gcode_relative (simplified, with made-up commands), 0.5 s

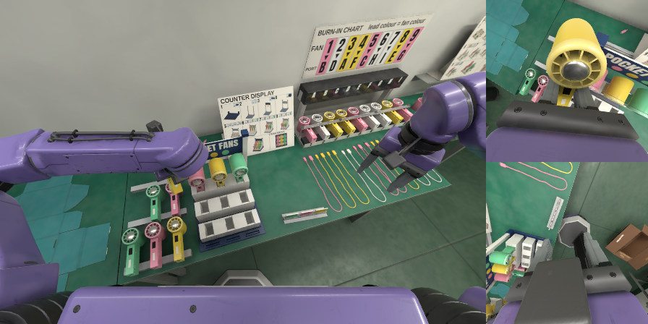R 358 -330 373, 0 0 -100, -71 -71 0, 64. L 407 207 320, 33 46 -83, 56 -80 -22, 30. Base. Head 0 54. Camera 123 0 761, 58 0 -81, 0 -100 0

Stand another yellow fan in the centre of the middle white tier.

T2 G91 G1 X-4.0 Y-114.6 Z-48.2 A8.4 B-17.6 C-10.7 S0.0
